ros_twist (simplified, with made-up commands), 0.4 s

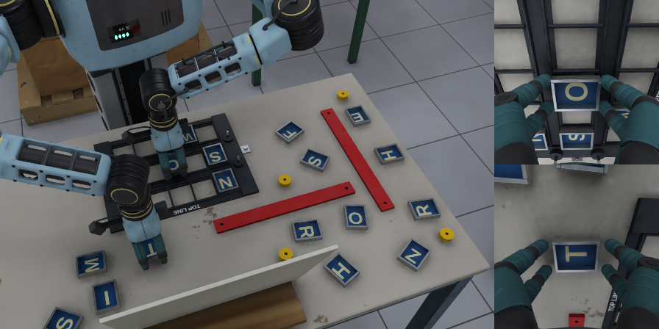R 464 -179 22, 0 0 -100, -99 16 0, 65, tips 19 -41 131, 19 41 131, -19 41 131, -19 -41 131. L 294 -46 27, 0 0 -100, -97 22 1, 55, tips 19 35 131, 19 -37 131, -19 -36 131, -19 36 131. Base. Camera 993 -259 900, -54 32 -78, 51 86 0

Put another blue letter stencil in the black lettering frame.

right_twist: {linear: {x: 0.000, y: -0.001, z: -0.008}, angular: {x: 0.00, y: 0.00, z: 0.00}}
right_gripper: {position: 0.056}
right_thumb: {thumb_x: 0.000, thumb_y: 0.013, thumb_z: 0.000}
right_index: {index_x: 0.000, index_y: -0.014, index_z: 0.000}
right_middle: {middle_x: 0.000, middle_y: -0.012, middle_z: 0.000}
right_ring: {ring_x: 0.000, ring_y: 0.013, ring_z: 0.000}
left_twist: {linear: {x: -0.001, y: -0.001, z: -0.012}, angular: {x: 0.00, y: 0.00, z: 0.00}}
left_gripper: {position: 0.040}
left_thumb: {thumb_x: 0.000, thumb_y: 0.000, thumb_z: 0.000}
left_index: {index_x: 0.000, index_y: 0.000, index_z: 0.000}
left_middle: {middle_x: 0.000, middle_y: 0.000, middle_z: 0.000}
left_ring: {ring_x: 0.000, ring_y: 0.000, ring_z: 0.000}
cmd_vel: {linear: {x: 0.000, y: 0.000}, angular: {z: 0.000}}
